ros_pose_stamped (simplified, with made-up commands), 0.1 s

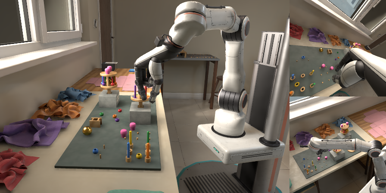R 557 213 176, 1 -3 -100, 53 -85 3, 4, tips 21 48 176, 22 85 178, 9 62 105, -14 57 94, -31 55 85. Base. Camera 745 937 410, -23 -93 -30, -97 23 1
pose: {position: {x: 0.5566, y: 0.2133, z: 0.1763}, orientation: {x: 0.961, y: 0.276, z: 0.000, w: 0.013}}
gripper: {position: 0.0042}
thumb: {thumb_x: 0.0213, thumb_y: 0.0481, thumb_z: 0.1764}
index: {index_x: 0.0222, index_y: 0.0853, index_z: 0.1785}
middle: {middle_x: 0.0090, middle_y: 0.0619, middle_z: 0.1053}
ring: {ring_x: -0.0142, ring_y: 0.0568, ring_z: 0.0936}
little: {little_x: -0.0307, little_y: 0.0550, little_z: 0.0846}
base: {forward: 0.0000, left: 0.0000, turn_left: 0.000}

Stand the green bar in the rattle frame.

pose: {position: {x: 0.5663, y: 0.2552, z: 0.1484}, orientation: {x: 0.965, y: 0.264, z: -0.001, w: 0.004}}
gripper: {position: 0.0040}
thumb: {thumb_x: 0.0214, thumb_y: 0.0483, thumb_z: 0.1764}
index: {index_x: 0.0221, index_y: 0.0852, index_z: 0.1784}
middle: {middle_x: 0.0088, middle_y: 0.0621, middle_z: 0.1048}
ring: {ring_x: -0.0138, ring_y: 0.0569, ring_z: 0.0933}
little: {little_x: -0.0304, little_y: 0.0550, little_z: 0.0846}
base: {forward: 0.0002, left: 0.0000, turn_left: 0.000}
